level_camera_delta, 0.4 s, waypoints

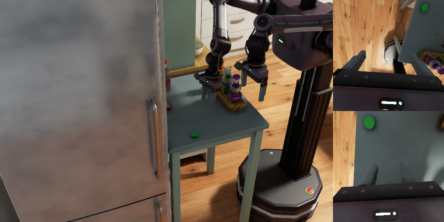R 169 1063 1484, -11 99 -9, -59 0 81, 52. L 322 864 1261, 0 100 0, -42 0 91, 110. Base. Camera 2058, -2 60 80, 100 3 0

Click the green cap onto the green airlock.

R442569400492443507500 L500500499500500500500 B500500500
